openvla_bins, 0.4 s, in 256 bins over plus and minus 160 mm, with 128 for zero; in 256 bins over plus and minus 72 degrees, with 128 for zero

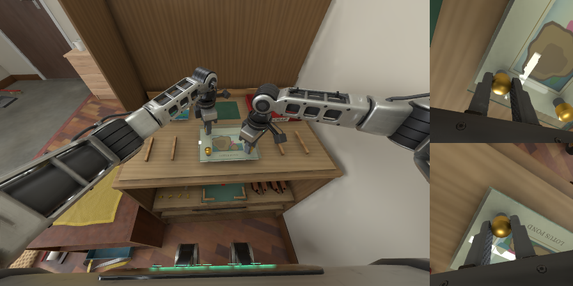R 131 17 533, 0 63 78, -69 56 -45, 25. L -31 -60 595, 0 63 78, 31 74 -60, 25. Base. Camera 1274, 0 -63 -78

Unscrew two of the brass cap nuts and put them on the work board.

128 128 128 128 153 158 84 128 128 128 128 153 158 83 128 128 128
